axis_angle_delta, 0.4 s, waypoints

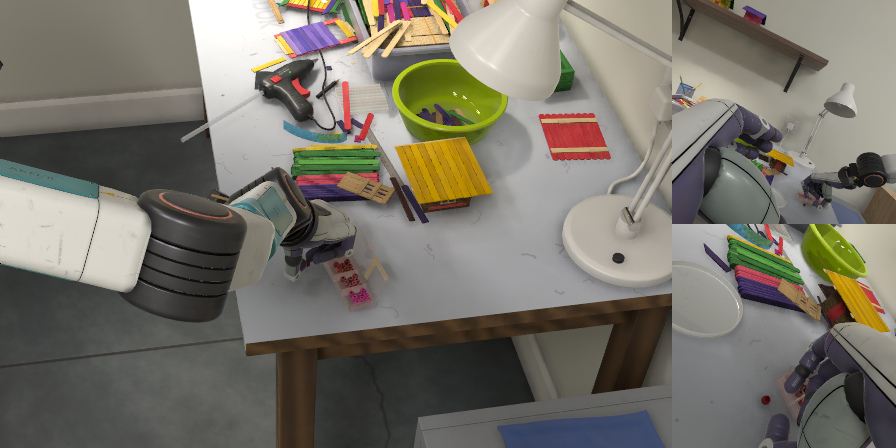R 567 -369 16, 1 0 -100, 100 -2 1, 7, tips 17 29 104, 18 65 105, 7 36 87, -8 31 78, -18 32 70. L 393 64 221, -12 -96 -25, -92 20 -33, 93, tips 15 10 122, 21 -103 119, 4 -105 123, -13 -106 119, -28 -102 98. Camera -284 -943 1097, 60 38 -70, 57 -82 4

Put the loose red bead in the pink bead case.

right position: 0.0 0.0 -0.2; rotation: 0.07 0.70 0.71 0.3; gripper: 0.5; thumb: 0.1 0.2 -0.1; index: 0.0 0.0 -0.1; middle: 0.0 0.0 0.0; ring: -0.1 0.0 0.0; little: 0.0 0.0 0.1
left position: 0.0 0.0 0.0
